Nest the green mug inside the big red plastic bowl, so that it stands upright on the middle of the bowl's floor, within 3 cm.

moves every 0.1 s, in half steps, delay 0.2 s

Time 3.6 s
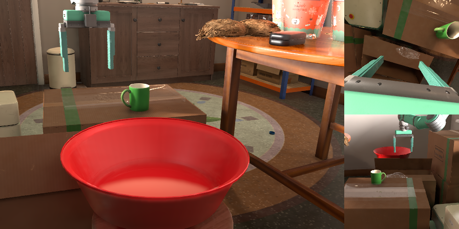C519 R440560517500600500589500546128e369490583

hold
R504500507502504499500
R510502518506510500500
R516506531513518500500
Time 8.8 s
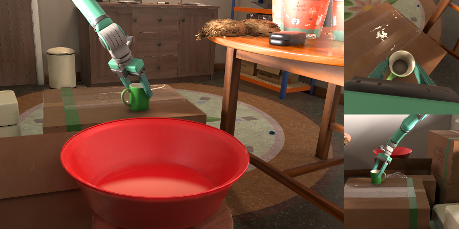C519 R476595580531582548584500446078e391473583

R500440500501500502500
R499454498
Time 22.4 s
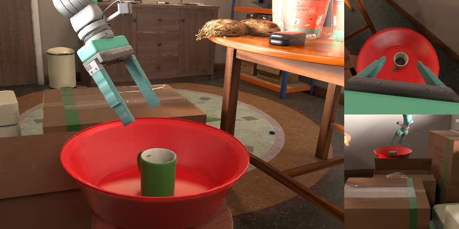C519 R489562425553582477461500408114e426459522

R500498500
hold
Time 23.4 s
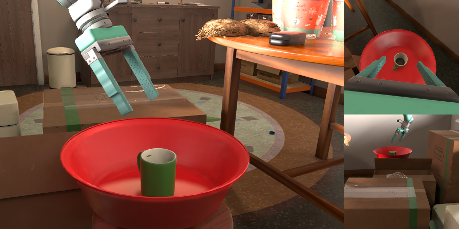C519 R488559426553582477461500408114e427456525

done
